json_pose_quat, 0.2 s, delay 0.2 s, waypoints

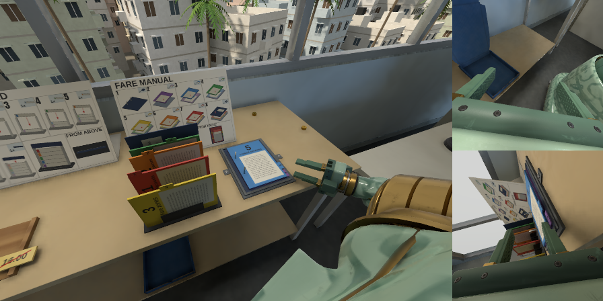R 317 -471 861, 93 33 -14, -13 -5 -99, 50. L 361 246 615, 21 -85 -48, -97 -25 1, 110. Base. Head -37 43. Camera 163 -50 1302, 58 -44 -69, -61 -80 0
{"right": {"position": [0.317, -0.471, 0.861], "rotation": [0.534, -0.619, 0.435, -0.378], "gripper": 0.050}, "left": {"position": [0.361, 0.246, 0.615], "rotation": [0.318, 0.682, -0.525, 0.398], "gripper": 0.110}, "base": [0.000, 0.000, 0.000], "head": [-0.651, 0.758]}

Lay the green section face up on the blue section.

{"right": {"position": [0.319, -0.467, 0.919], "rotation": [0.530, -0.689, 0.279, -0.409], "gripper": 0.046}}
